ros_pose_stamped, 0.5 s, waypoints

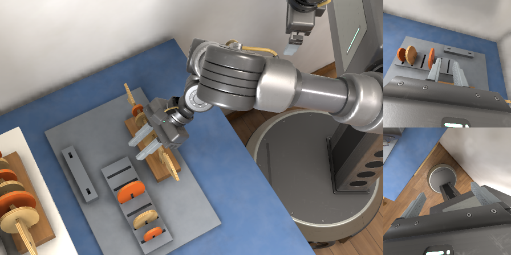R 275 61 388, 1 -23 -97, -9 -97 23, 110. L 607 249 163, 69 38 -62, 48 -88 0, 29. Base. Camera 495 737 1277, -1 -44 -90, -100 0 1
right_pose: {position: {x: 0.2753, y: 0.0611, z: 0.3878}, orientation: {x: 0.992, y: -0.046, z: 0.010, w: 0.117}}
right_gripper: {position: 0.1100}
left_pose: {position: {x: 0.6071, y: 0.2492, z: 0.1633}, orientation: {x: -0.871, y: -0.224, z: -0.422, w: 0.110}}
left_gripper: {position: 0.0287}
base: {forward: 0.0000, left: 0.0000, turn_left: 0.000}

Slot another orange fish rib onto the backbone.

right_pose: {position: {x: 0.2745, y: 0.0617, z: 0.3879}, orientation: {x: 0.992, y: -0.046, z: 0.010, w: 0.117}}
left_pose: {position: {x: 0.6362, y: 0.3286, z: 0.1326}, orientation: {x: -0.859, y: -0.222, z: -0.446, w: 0.118}}
base: {forward: -0.0002, left: 0.0000, turn_left: 0.000}
